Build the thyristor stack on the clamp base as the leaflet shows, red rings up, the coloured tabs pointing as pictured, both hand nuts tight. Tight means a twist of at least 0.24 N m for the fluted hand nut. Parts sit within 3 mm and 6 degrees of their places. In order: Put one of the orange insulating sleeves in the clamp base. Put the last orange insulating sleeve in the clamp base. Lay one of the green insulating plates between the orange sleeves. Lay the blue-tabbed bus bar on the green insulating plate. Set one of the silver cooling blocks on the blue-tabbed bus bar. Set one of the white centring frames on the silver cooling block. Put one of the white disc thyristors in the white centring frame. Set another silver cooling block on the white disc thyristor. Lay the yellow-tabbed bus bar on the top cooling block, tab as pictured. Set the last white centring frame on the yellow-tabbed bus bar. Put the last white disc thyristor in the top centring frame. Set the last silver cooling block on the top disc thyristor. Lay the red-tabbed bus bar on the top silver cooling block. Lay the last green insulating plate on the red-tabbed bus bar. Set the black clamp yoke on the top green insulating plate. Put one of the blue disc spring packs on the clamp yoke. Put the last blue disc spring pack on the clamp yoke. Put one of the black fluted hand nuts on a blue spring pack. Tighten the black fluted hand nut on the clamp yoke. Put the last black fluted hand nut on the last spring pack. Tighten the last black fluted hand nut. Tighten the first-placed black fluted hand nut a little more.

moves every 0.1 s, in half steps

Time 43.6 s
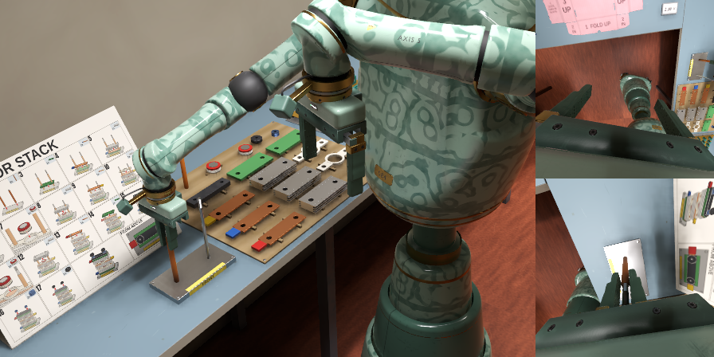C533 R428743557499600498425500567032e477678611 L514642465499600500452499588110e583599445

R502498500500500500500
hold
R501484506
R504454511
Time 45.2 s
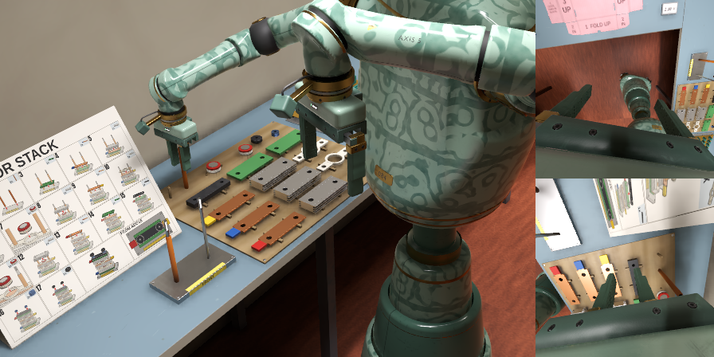C533 R428733628499600499425500566032e488667667 L514642465499600500452499588110e583599445

R478506626
R480506626502500498500
R483504613
R487502587
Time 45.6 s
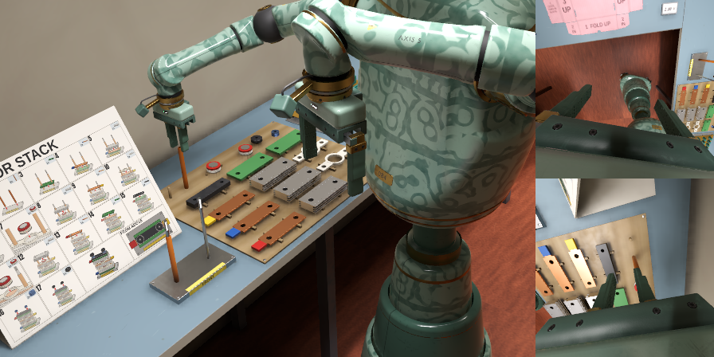C533 R424735653500600499425501567032e492662673 L514642465499600500452499588110e583599445

R490502555
R496500524
hold
hold
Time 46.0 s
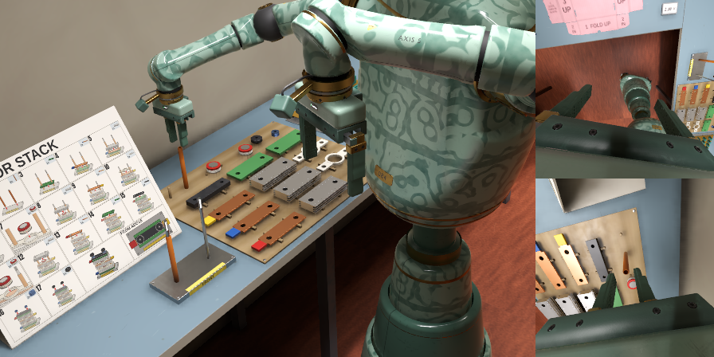C533 R424735658500600499425501566032e492661674 L514642465499600500452499588110e583599445

hold
R500520502502500500497
R499540504502500500494
R500546502
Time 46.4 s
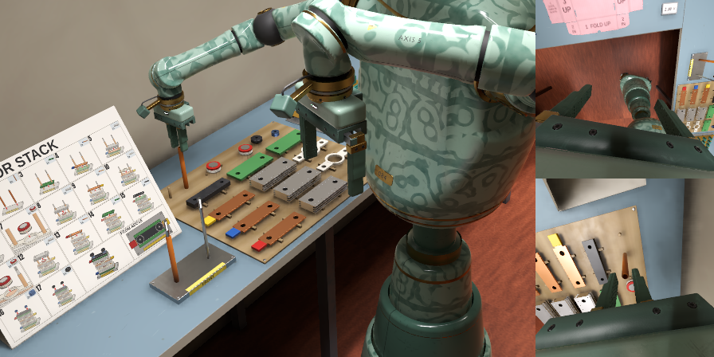C533 R424739658500600500425500566026e492664673 L514642465499600500452499588110e583599445

R500538500
R502524500
R502508500
hold
hold
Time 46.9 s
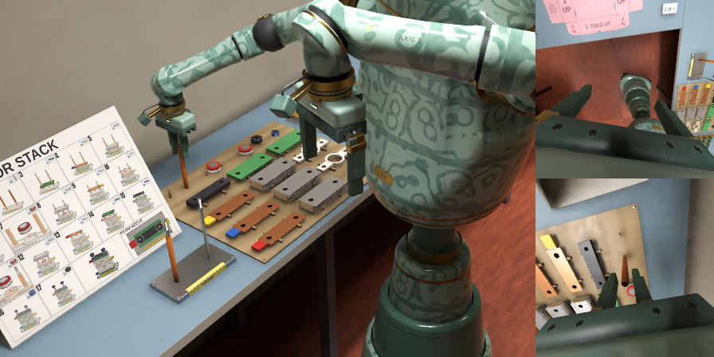C533 R424744658500600500425500567026e491667670 L514642465499600500452499588110e583599445

R500498500500500500483
hold
hold
hold
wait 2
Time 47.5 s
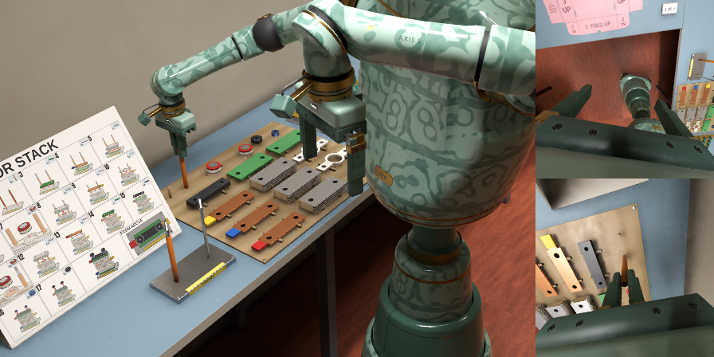C533 R424744658500600500425500567012e491667670 L514642465499600500452499588110e583599445

R502470500
R503440496
R509426471
R518428440
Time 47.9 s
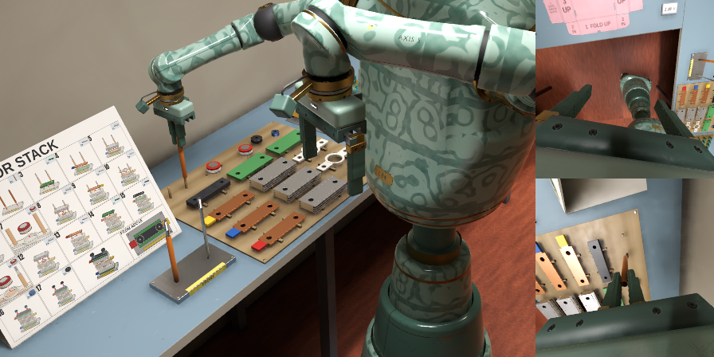C533 R425733654500600501425499566012e492661674 L514642465499600500452499588110e583599445

R528432409
R531436392
R533438382498502498500
R535438380
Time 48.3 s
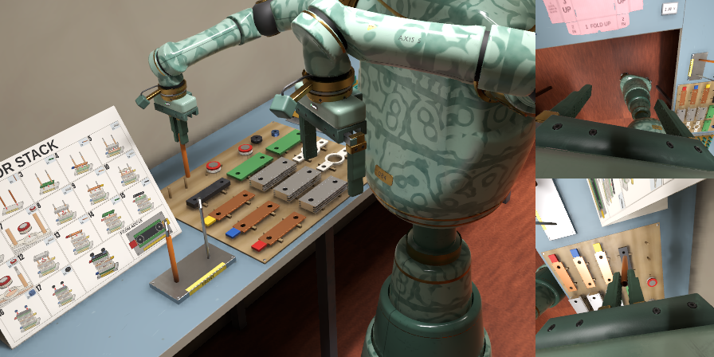C533 R431719632500600501426500567012e490658674 L514642465499600500452499588110e583599445

R535438380
R535438380
R533436378
R533438378
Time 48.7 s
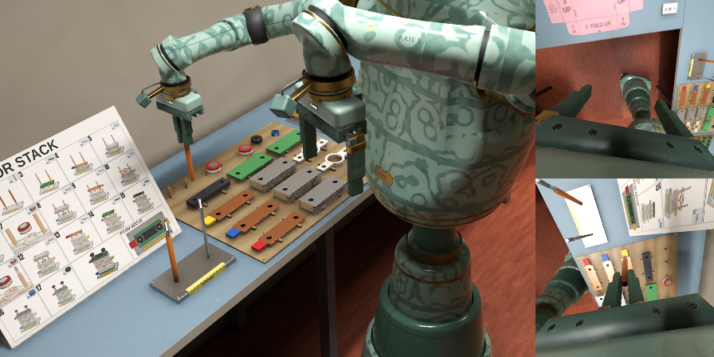C533 R438706606500600500426500567012e483659665 L514642465499600500452499588110e583599445

R535444378
R535452380500500498500
R532466386
R527482401e471502422
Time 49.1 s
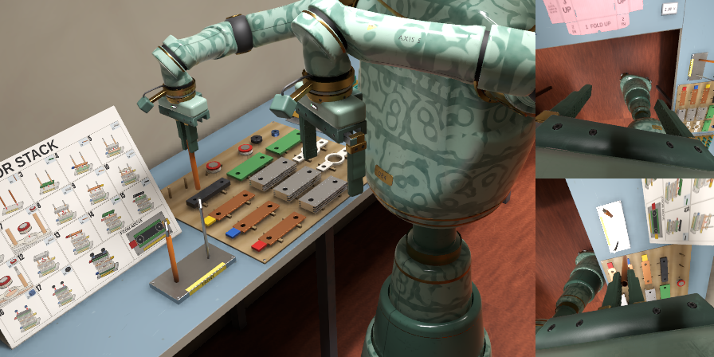C533 R444697582501600501426500567012e472658648 L514642465499600500452499588110e583599446

R518492442e488508453
R508498479e497504483
R502500500
hold
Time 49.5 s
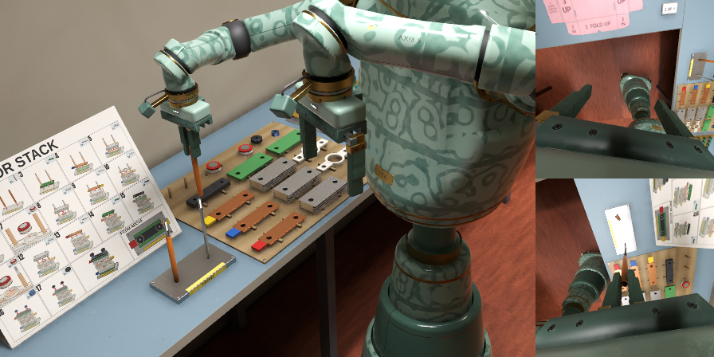C533 R446697577501600500426501567012e471658642 L514642465499600500452499588110e583599445

hold
hold
R500500500
hold
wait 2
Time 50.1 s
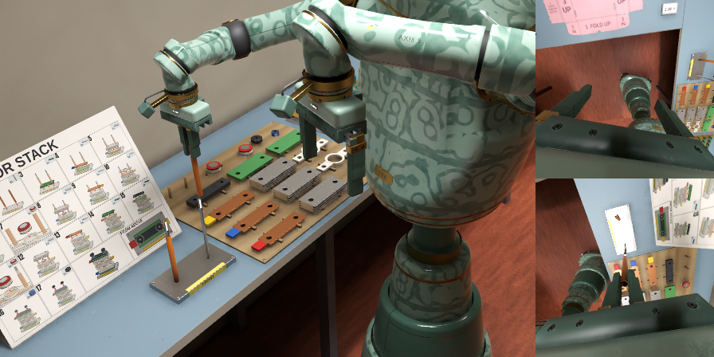C533 R446697577501600500426501567012e471659642 L514642465499600500452499588110e583599445

R498502500498500502500
R496504501495500503500
hold
R500500502
